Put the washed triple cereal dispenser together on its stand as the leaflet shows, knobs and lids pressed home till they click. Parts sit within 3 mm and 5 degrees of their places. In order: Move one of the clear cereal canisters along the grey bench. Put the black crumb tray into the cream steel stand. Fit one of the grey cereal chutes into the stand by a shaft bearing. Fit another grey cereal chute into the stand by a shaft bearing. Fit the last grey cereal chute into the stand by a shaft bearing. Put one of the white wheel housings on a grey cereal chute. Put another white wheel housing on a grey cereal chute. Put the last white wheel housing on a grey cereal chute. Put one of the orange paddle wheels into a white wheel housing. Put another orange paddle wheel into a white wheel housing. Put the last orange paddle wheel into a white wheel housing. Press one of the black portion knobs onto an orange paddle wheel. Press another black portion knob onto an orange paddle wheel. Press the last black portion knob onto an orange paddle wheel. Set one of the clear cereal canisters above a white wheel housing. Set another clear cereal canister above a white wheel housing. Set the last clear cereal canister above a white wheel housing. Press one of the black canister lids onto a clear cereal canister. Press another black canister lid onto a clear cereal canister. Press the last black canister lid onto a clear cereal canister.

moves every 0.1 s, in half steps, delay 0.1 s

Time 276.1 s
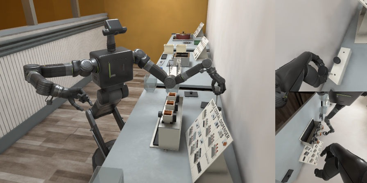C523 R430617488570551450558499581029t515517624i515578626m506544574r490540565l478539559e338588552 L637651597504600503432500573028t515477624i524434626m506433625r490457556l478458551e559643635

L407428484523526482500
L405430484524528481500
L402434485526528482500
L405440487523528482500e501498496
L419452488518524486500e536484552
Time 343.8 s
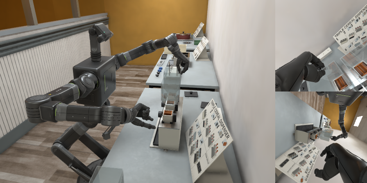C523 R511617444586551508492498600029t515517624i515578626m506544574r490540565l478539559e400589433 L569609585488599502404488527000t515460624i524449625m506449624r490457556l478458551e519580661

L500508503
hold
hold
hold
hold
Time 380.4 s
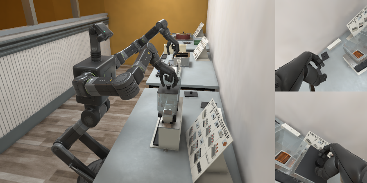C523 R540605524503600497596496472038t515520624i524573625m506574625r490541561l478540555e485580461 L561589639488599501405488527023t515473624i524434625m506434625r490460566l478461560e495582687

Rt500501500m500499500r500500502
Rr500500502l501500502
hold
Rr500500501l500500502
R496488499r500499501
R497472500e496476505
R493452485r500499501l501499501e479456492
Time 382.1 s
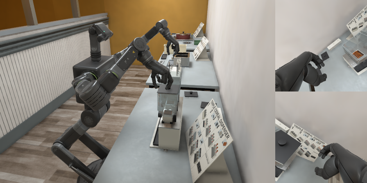C523 R525591482504600498596496472036t515521624i524573625m506573625r490540566l479539560e453580437 L561589639488599501405488527023t515473624i524434625m506434625r490460566l478461560e495582687

R457492386e416520476
R459490388e420520481
R461490392e428518487
R466492405
R474494434
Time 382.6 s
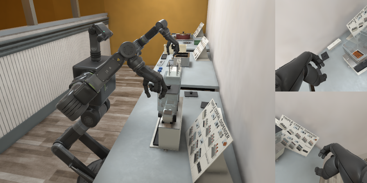C523 R515589453503600498596496472036t515521624i524573625m506573625r490540566l479539560e432586431 L560589638488599501405488527023t515473624i524434625m506434625r490460566l478461560e495582687

R486498462
R495498484
hold
hold
hold
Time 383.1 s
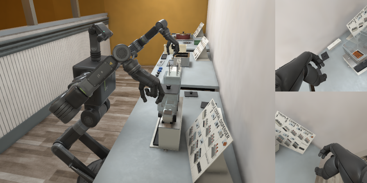C523 R511589443503600498596496472036t515521624i524573625m506573625r490540566l479539560e427588430 L560589638488599502405488527023t515473624i524434625m506434625r490460566l478461560e495582687

hold
hold
R500498503
hold
R500498503
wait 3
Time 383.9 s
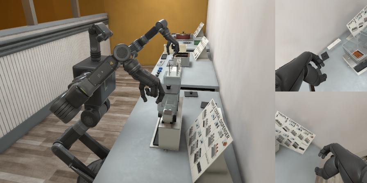C523 R512589444503600497596496472036t515521624i524573625m506573625r490540566l479539560e427588430 L560589638488599502405488527023t515473624i524434625m506434625r490460566l478461560e495582687

B500503496
B498511484
B496523466
B495535451
B495543440
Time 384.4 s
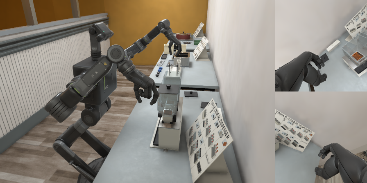C523 R501589445503600498593496464036t515521624i524573625m506573625r490540566l479539560e416587440 L567588634488599503407488536023t515473624i524434625m506434625r490460566l478461560e506582690

B495546435
B494546434
B495542440
B496534451
B497524465
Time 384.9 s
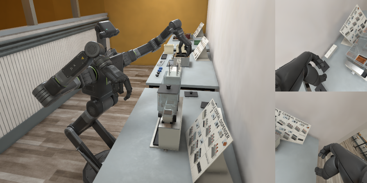C523 R478588456503600496584496445036t515521624i524573625m506573625r490540566l479539560e395588464 L582589627489599505417488554023t515473624i524434625m506434625r490460566l478461560e531582692

B498512482
hold
hold
hold
hold
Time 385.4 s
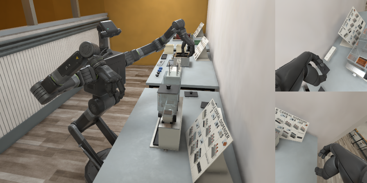C523 R473589457502600497581496441036t515521624i524573625m506573625r490540566l479539560e389588473 L585589623489599506420488558023t515473624i524434625m506434625r490460566l478461560e540582691

hold
hold
hold
hold
L502508507500494500500t500501500i500498500m500499500
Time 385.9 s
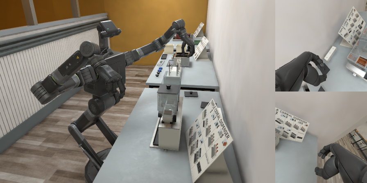C523 R473589457502600496581496441036t515521624i524573625m506573625r490540566l479539560e389588473 L585589623489599505420488558023t515473624i524434625m506434625r490460566l478461560e540582691

L507522520501488498500t500506500i500493500m500493500
L516544539501478498500t500507500i500493500
L521562553500470497500
L525574563500464497500
L527578565501462496500
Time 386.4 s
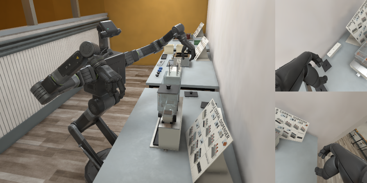C523 R473589457502600497581496441036t515521624i524573625m506573625r490540566l479539560e389588473 L589601633490599504409489540037t515479624i524427625m506427625r490460566l478461560e535589699

L527576562501462496500
L527578562502462497500
L527578565502462497500
L527578565502460497500
L527576565501460496500
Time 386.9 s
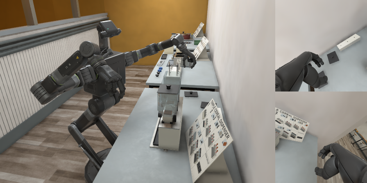C523 R473589457502600496581496441036t515521624i524573625m506573625r490540566l479539560e389588473 L596621650492600502401492507037t515480624i524427625m506427625r490460566l478461560e526595707

L528578563501462496500
L527578565501462496500
L527576562501462496500
L527578562501460496500
L527578562502462497500
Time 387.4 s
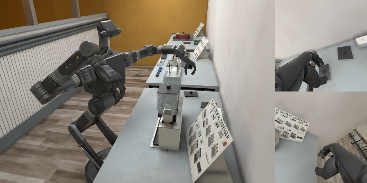C523 R473588457502600496581496441036t515521624i524573625m506573625r490540566l479539560e389588473 L603640664494600500403494476037t515480624i524427625m506427625r490460566l478461560e522597711

L525576563502462497500
L527578565501460496500
L527576562501462496500
L527576562502462497500
L527576562502462497500
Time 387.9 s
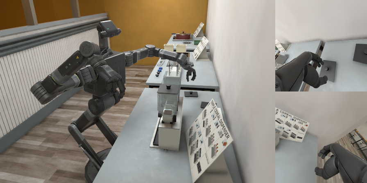C523 R473588457502600496581496441036t515521624i524573625m506573625r490540566l479539560e389588473 L610662683497600499418497442037t515480624i524427625m506427625r490460566l478461560e524598709

L526578559501462496500
L522584551501468496500
L517584537502476497500e535510469
L509568522501486498500e530508473
L504544508501494498500
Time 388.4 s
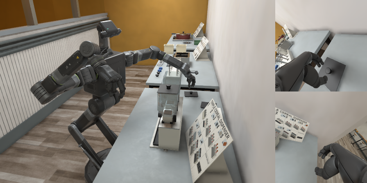C523 R473588457502600496581496441036t515521624i524573625m506573625r490540566l479539560e389588473 L615681694499600500434500424037t515480624i524427625m506427625r490460566l478461560e531600704

L499522502
hold
hold
L498498499
hold
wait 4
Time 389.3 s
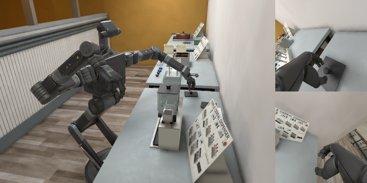C523 R473588457502600496581496441036t515521624i524573625m506573625r490540566l479539560e389588473 L615686694500600500435500424037t515480624i524427625m506427625r490460566l478461560e533601701

L498496499
hold
hold
L498498499
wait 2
L502506504
L505516506
L504530505
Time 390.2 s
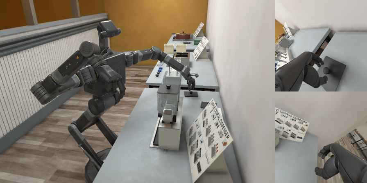C523 R473588457502600496581496441036t515521624i524573625m506573625r490540566l479539560e389588473 L616687695500600500436500424037t515480624i524427625m506427625r490460566l478461560e534602701

L503536500498500499500
L500534500
L500526500
hold
hold
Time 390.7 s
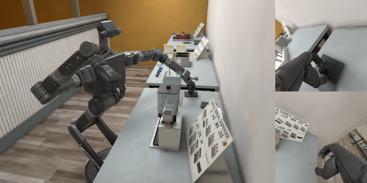C523 R473588457502600496581496441036t515521624i524573625m506573625r490540566l479539560e389588473 L616695695500600499435500424037t515480624i524427625m506427625r490460566l478461560e536604698

L500498500
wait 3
Lt500495500i500505500m500505500
hold
Lt500495500i500505500m500505500
Lt500496500i500505500m500505500
Lt499496500i500505500m500505500
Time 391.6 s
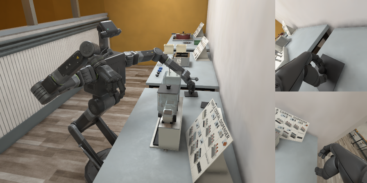C523 R473588457502600496581496441036t515521624i524573625m506573625r490540566l479539560e389588473 L616695695500600499436500424027t516475624i524432625m506433625r490460566l478461560e536604698

Lt499496500i500505500m500505500
Lt500496500i500505500m500506500
Lt500499500i500501500m500501500
Lt501494498i499502499m500502498l500500499
Lt501488496i499504498m500504497r500500497l501500497
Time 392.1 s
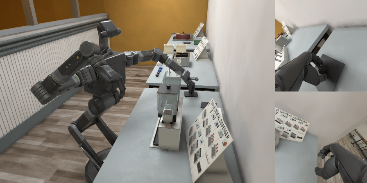C523 R473588457502600496581496441036t515521624i524573625m506573625r490540566l479539560e389588473 L616695695500600499436500424020t515472625i524437626m506438626r490460566l478461560e536604698

Lt501485496i499507498m500507497
Lt501488497r500500497l501499497
Li499507498r500500497l501499497
hold
Lt501488497r500500497l500500498
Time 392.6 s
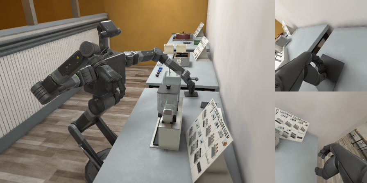C523 R473588457502600496581496441036t515521624i524573625m506573625r490540566l479539560e389588473 L616695695500600499436500424016t515469624i524438625m507438625r490460562l479460556e536604698

Lr500499497l500500498
hold
L498494499r500499497l500499498
L498480499
L498462499
